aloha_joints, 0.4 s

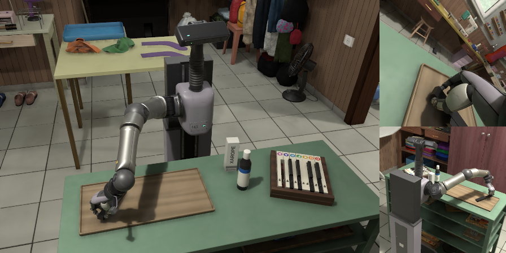R joints 123 30 9 52 -60 -84 115, 532 -461 38, 1 0 -100, -48 -88 -1, 10, tips 13 23 104, 13 56 105, 5 36 60, -8 34 53. Torso joints 665. Base. Camera 1377 -358 945, -81 20 -55, 23 97 2
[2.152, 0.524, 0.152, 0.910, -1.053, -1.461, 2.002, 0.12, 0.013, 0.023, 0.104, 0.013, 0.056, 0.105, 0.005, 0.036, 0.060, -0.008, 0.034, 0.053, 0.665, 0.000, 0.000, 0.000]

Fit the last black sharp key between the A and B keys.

[2.373, 0.524, 0.138, 1.017, -1.085, -1.586, 1.975, 0.00, 0.013, 0.026, 0.103, 0.013, 0.053, 0.104, 0.005, 0.036, 0.059, -0.008, 0.034, 0.052, 0.666, 0.000, 0.000, 0.000]
